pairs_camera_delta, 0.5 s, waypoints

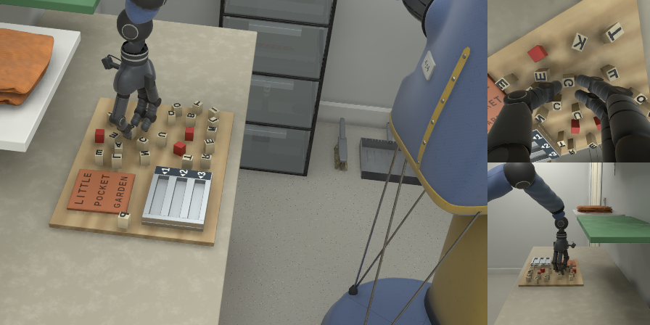R -255 -86 1889, -9 79 61, 55 -47 69, 24, tips 0 -24 177, 15 22 178, -15 22 178. Base. Camera 1148, 9 -79 -61

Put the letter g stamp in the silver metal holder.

position x=+0 y=+0 z=+0 grip=-9 thumb thumb_x=+0 thumb_y=+5 thumb_z=+0 index index_x=+0 index_y=-4 index_z=+0 middle middle_x=+0 middle_y=-3 middle_z=-1 | base forward=+0 left=+0 turn_left=+0.0
